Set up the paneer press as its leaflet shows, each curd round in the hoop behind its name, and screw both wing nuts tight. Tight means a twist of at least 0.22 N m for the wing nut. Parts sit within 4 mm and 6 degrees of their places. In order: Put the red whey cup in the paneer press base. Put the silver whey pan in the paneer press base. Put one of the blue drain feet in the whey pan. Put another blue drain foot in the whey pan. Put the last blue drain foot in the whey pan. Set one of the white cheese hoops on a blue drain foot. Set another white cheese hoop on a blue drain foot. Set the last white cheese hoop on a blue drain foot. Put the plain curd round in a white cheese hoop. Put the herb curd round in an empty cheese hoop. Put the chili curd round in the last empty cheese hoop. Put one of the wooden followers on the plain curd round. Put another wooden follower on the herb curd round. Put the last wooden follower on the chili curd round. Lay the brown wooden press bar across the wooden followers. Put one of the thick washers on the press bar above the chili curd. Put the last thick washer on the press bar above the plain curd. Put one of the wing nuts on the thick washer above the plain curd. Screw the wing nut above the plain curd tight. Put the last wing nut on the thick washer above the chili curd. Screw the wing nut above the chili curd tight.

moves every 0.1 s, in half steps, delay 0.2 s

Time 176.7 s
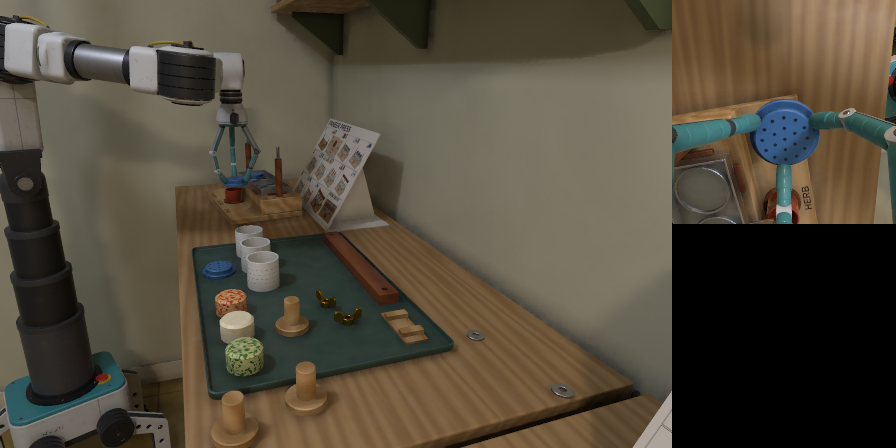C518 R434568568499600499403500524051t500469699i528516699m472516699e433498477

R526492636e504496630
R526500636e496496627
R526512633
R524530625
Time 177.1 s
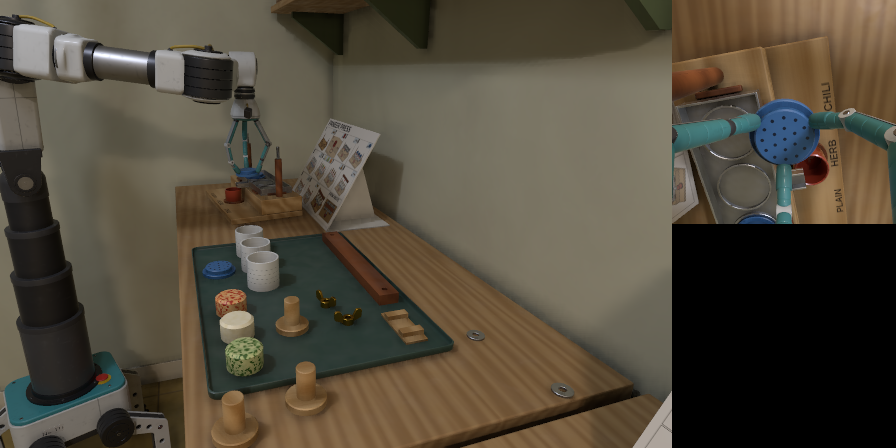C518 R438567591499600499403499524051t500469699i528516699m472516699e436499500

R520546610
R513554575
R507550539
R501532513
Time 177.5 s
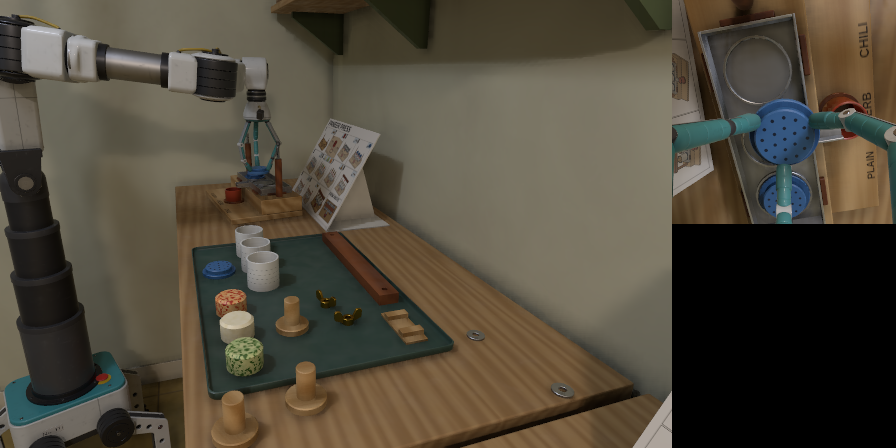C518 R443571613499600499403499524051t500469699i528516699m472516699e433500522

R499514502
hold
Ri484489495
hold
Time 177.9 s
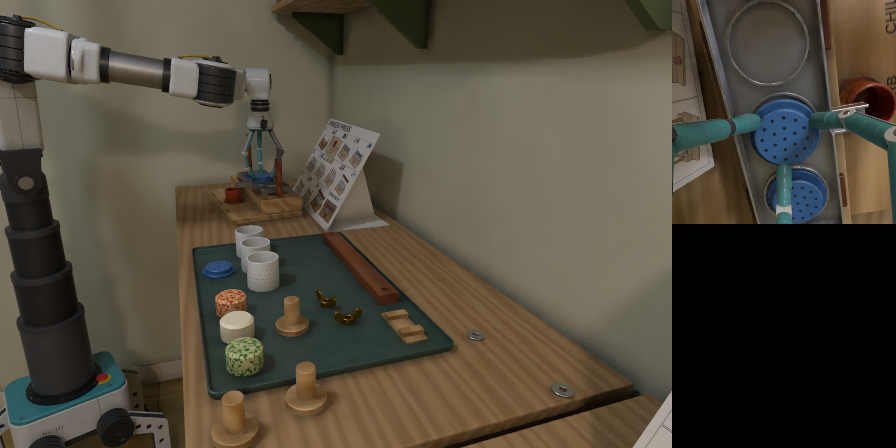C518 R444578618500600500403500524051t500469699i528516699m472516699e431503527

hold
R498498499502500501500
R500500497503500502500
R500502497
R498504499
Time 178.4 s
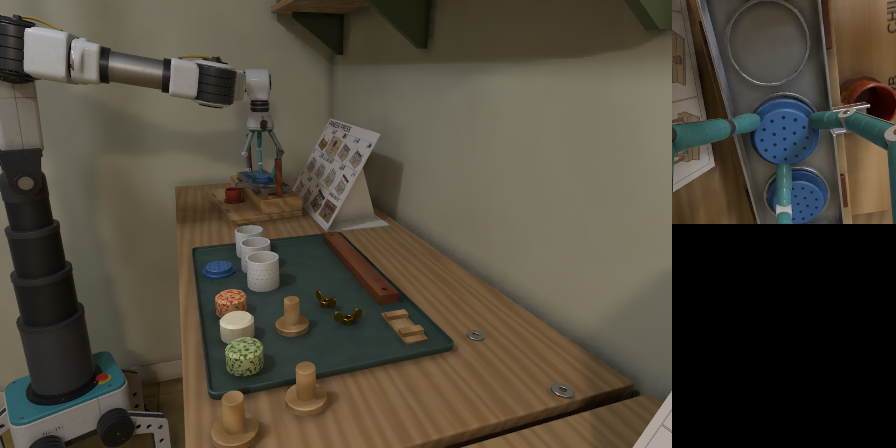C518 R444578618500600500403500524051t500469699i528516699m472516699e431503526

R497506500
R497508500
R497508500
R497506500t500509498i488492497m512493497
